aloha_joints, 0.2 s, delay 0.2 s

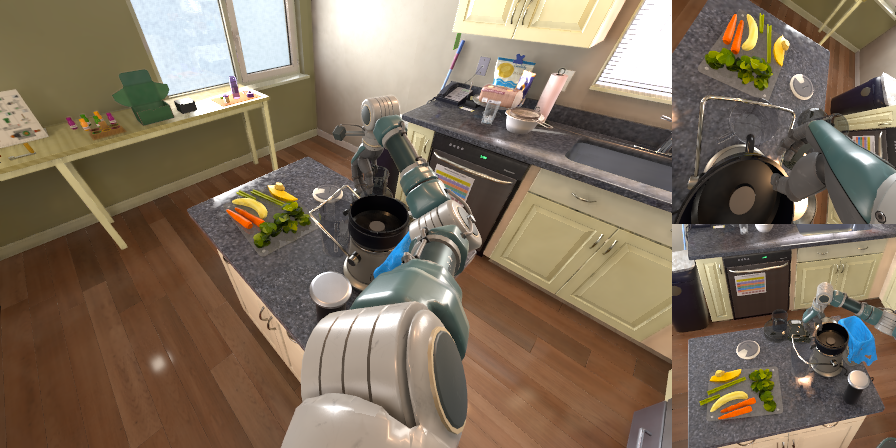R joints -36 62 76 70 53 -100 -2, 169 -734 271, -27 31 -91, 57 -71 -41, 26, tips 15 26 124, 24 67 125, 6 67 126, -10 40 66, -21 39 60. Torso joints 914. Base. Head -74 42. Camera 73 -89 728, 20 -71 -68, -96 -28 0
[-0.626, 1.086, 1.325, 1.214, 0.926, -1.741, -0.040, 0.27, 0.015, 0.026, 0.124, 0.024, 0.067, 0.125, 0.006, 0.067, 0.126, -0.010, 0.040, 0.066, -0.021, 0.039, 0.060, 0.914, 0.000, 0.000, 0.000, -1.292, 0.737]

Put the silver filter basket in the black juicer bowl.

[-0.630, 1.115, 1.365, 1.209, 0.920, -1.787, -0.044, 0.27, 0.015, 0.027, 0.124, 0.024, 0.067, 0.125, 0.006, 0.067, 0.126, -0.010, 0.040, 0.066, -0.022, 0.039, 0.059, 0.914, 0.000, 0.000, 0.000, -1.292, 0.737]
